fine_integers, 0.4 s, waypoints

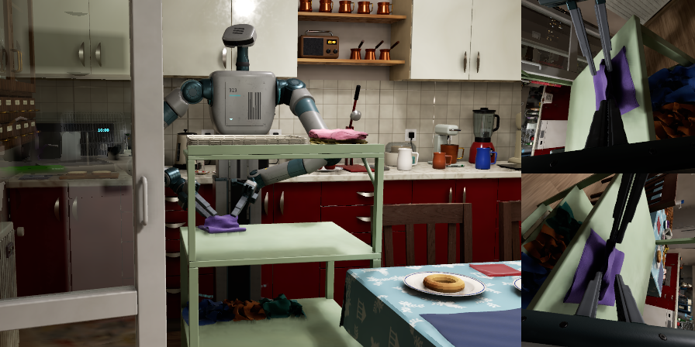R 491 -199 852, 57 61 -55, 55 22 81, 24. L 469 -108 848, 72 -51 -47, -60 -11 -80, 2. Base. Camera 2793 -467 1301, -97 20 -12, 20 98 1
49100,-19935,85174,12361,22651,13403,2389,46942,-10759,84822,-16058,19058,-14545,226,0,0,0

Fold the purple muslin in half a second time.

49932,-20525,85673,10255,24469,15017,2388,47413,-10632,85605,-16058,19046,-14556,0,-3,11,2
